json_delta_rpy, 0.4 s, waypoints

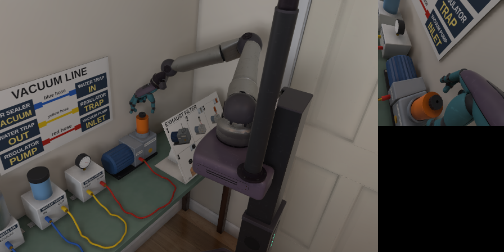R 557 -114 257, 0 0 -100, 82 57 0, 72, tips 15 6 125, 23 103 125, 6 84 125, -10 40 66, -21 39 60. Base. Camera -244 902 1015, 40 -74 -54, -86 -51 6

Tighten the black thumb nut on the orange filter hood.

{"arm": {"position": {"x": 5.5, "y": -0.1, "z": -5.9}, "rotation": {"roll": 0.1, "pitch": 0.2, "yaw": 18.7}, "grip": 0.58, "thumb": {"thumb_x": 0.1, "thumb_y": 7.8, "thumb_z": 0.0}, "index": {"index_x": -0.1, "index_y": -10.7, "index_z": -0.1}, "middle": {"middle_x": 0.0, "middle_y": -5.4, "middle_z": -0.5}, "ring": {"ring_x": 0.0, "ring_y": 0.0, "ring_z": -1.0}, "little": {"little_x": 0.2, "little_y": 0.0, "little_z": -1.0}}, "base": {"forward": 0.0, "left": 0.1, "turn_left": 0.0}}
